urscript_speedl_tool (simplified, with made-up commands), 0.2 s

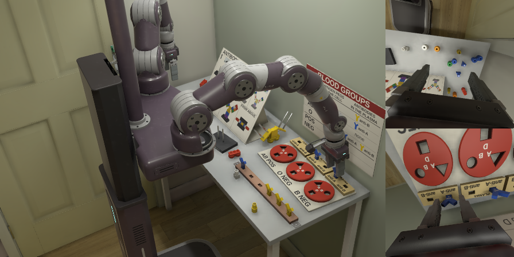R 420 1101 1230, 13 99 5, -38 0 93, 44. L -179 964 1779, 0 100 0, -40 0 91, 94. Base. Camera 1164, -5 58 81, 100 8 0

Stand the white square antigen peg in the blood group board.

right: speedl(in_tool([0.085, 0.058, -0.069, -0.01, 0.04, 0.00]), a=5)
right: rq_move(135)
left: speedl(in_tool([0.000, 0.000, 0.000, 0.00, 0.00, 0.00]), a=5)
left: rq_move(0)
set_base([0.000, 0.000, 0.00])
